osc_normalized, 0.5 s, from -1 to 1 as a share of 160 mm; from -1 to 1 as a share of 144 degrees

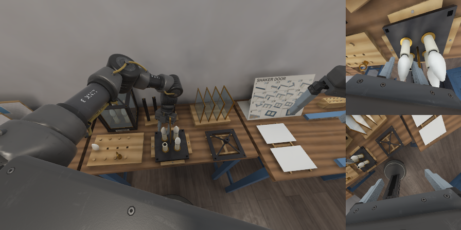R 428 -308 506, 0 0 -100, 0 -100 0, 110. L 488 166 128, -42 5 -90, -14 -99 1, 45. Base. Head 14 52. Camera 123 19 773, 60 15 -79, 25 -97 0

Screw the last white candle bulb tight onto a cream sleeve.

[0.000, 0.000, 0.000, 0.000, 0.000, 0.000, -1.00, 0.000, -0.004, 0.229, 0.000, 0.000, 0.000, 0.17, 0.000, 0.000, 0.000, 0.000, 0.000]
